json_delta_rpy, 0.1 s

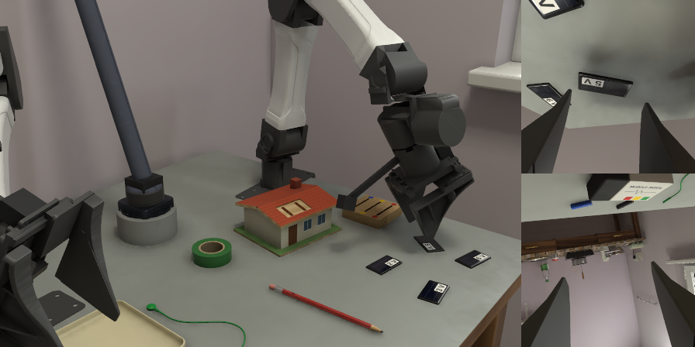R 282 -333 119, 84 27 -47, -31 95 0, 75. L 388 226 35, 34 35 -87, -72 69 0, 64. Camera 670 -586 448, -55 75 -37, 81 59 -1

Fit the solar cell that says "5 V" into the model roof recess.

{"left": {"position": {"x": 2.0, "y": 1.0, "z": -3.2}, "rotation": {"roll": 0.1, "pitch": -0.2, "yaw": 0.1}}}
